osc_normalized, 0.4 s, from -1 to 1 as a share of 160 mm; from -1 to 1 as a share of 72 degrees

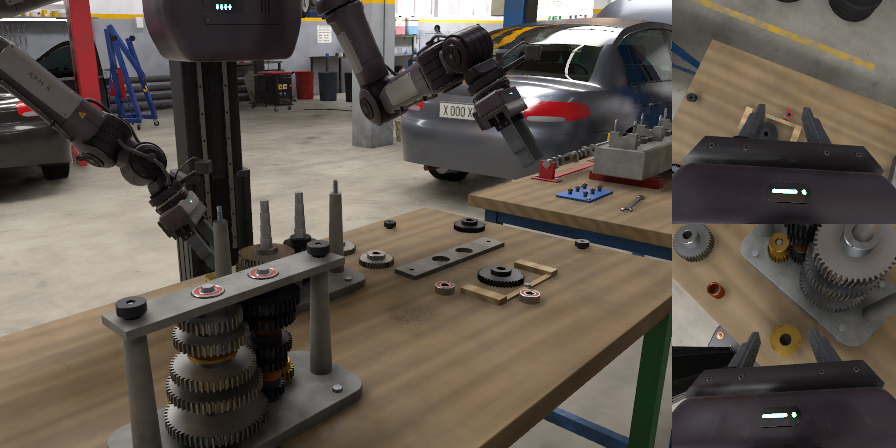R 258 -133 58, 29 49 -82, 86 -51 0, 70. L 593 302 246, 50 27 -82, 47 -88 0, 53. Base. Camera 1292 -512 439, -82 50 -29, 53 85 -1

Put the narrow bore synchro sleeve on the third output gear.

[0.010, 0.016, -0.202, 0.000, 0.000, 0.000, -0.27, 0.000, 0.000, 0.000, 0.000, 0.000, 0.000, 0.04, 0.000, 0.000, 0.000]
